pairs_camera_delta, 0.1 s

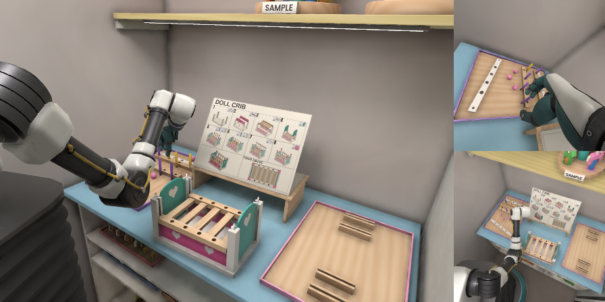R -226 -4 1042, -12 90 42, -50 -42 76, 36, tips 15 21 124, 23 72 126, 6 72 125, -10 40 66, -21 39 59. Base. Camera 601, 3 -92 -40

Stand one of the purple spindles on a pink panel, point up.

position x=-23 y=-4 z=+55 rotation rx=-1.0 ry=+9.1 rz=+1.6 grip=-1 thumb thumb_x=-1 thumb_y=+0 thumb_z=+0 middle middle_x=+0 middle_y=+0 middle_z=+0 ring ring_x=+0 ring_y=+1 ring_z=-1 little little_x=+0 little_y=+0 little_z=+0 | base forward=+0 left=+0 turn_left=+0.0
